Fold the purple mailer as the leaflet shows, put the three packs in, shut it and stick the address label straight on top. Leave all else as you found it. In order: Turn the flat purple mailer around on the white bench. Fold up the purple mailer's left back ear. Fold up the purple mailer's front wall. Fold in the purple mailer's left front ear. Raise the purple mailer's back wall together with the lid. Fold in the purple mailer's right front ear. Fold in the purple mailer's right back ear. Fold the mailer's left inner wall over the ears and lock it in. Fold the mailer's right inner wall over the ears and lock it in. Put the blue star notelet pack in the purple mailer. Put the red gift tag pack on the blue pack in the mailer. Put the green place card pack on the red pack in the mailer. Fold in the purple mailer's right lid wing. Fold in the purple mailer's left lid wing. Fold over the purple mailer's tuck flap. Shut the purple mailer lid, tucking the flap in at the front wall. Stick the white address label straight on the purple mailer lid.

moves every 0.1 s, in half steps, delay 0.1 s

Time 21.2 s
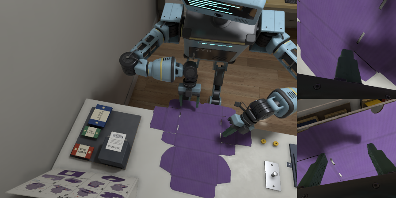C557 R537745396499592461597491477075e461696430 L572740348440579485580560496000e675699391

R541534526499502510500 L560492452517530516500
R516542512 L557490454517530516500
R504542503 L552492458516530517500
R499540498 L538504468516526521500
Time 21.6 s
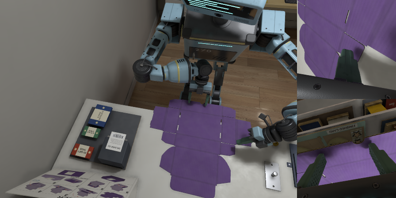C557 R546750401490591460597500476080e475699421 L585737338431572509570570488000e675703391

R499538494 L520516478515520524500
R498534492 L506520486512514523500
R498526492 L498520492510508519500e458536493
R499514494 L487518500506504511500e470534498
